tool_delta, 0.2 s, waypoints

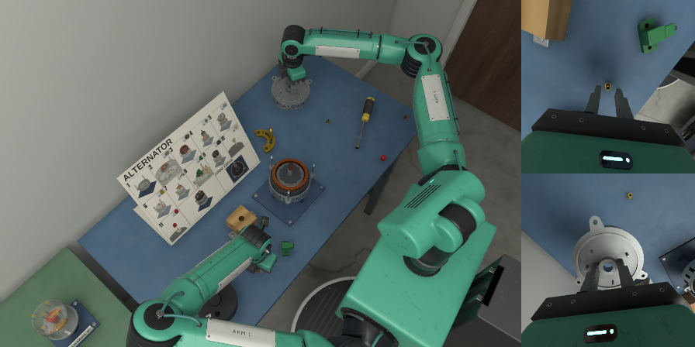R 80 1138 1000, 0 100 1, 39 1 -92, 34. L -36 1269 408, 1 100 0, 89 -1 -45, 26. Camera 1306, -2 87 50, 100 2 0

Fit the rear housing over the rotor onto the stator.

R480543470499500538490 L500500500
